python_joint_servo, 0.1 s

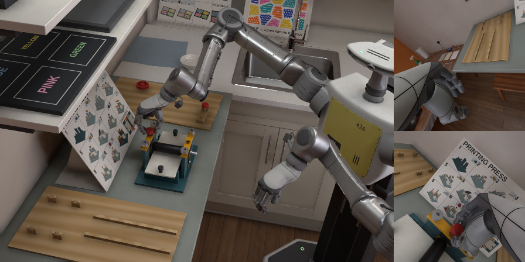R joints 103 90 -112 117 63 -63 91, 634 -464 154, -1 1 -100, 83 -56 -1, 22, tips 15 31 134, 26 69 135, 7 69 135, -11 46 60. L joints 82 50 -64 140 61 -101 101, 525 58 183, 0 -1 -100, -100 2 0, 30, tips 15 -28 134, 25 -74 135, 7 -73 135, -11 -74 131. Torso joints 728. Base. Camera 1345 787 1235, -48 -64 -60, -83 56 6
right.servo_j([1.803, 1.568, -1.956, 2.045, 1.094, -1.098, 1.589])
right.gripper.move(0.022)
right.move_thumb(0.015, 0.031, 0.134)
right.move_index(0.026, 0.069, 0.135)
right.move_middle(0.007, 0.069, 0.135)
right.move_ring(-0.011, 0.046, 0.060)
left.servo_j([1.438, 0.868, -1.109, 2.435, 1.072, -1.766, 1.759])
left.gripper.move(0.030)
left.move_thumb(0.015, -0.028, 0.134)
left.move_index(0.025, -0.074, 0.135)
left.move_middle(0.007, -0.073, 0.135)
left.move_ring(-0.011, -0.074, 0.131)
torso.move(0.728)
base.move(0.000, 0.000, 0.000)

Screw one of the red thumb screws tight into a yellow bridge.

right.servo_j([1.798, 1.427, -1.923, 1.982, 1.208, -1.442, 2.059])
right.gripper.move(0.007)
right.move_thumb(0.013, 0.040, 0.132)
right.move_index(0.025, 0.064, 0.134)
right.move_middle(0.007, 0.067, 0.134)
left.servo_j([1.439, 0.867, -1.108, 2.433, 1.073, -1.766, 1.759])
left.gripper.move(0.029)
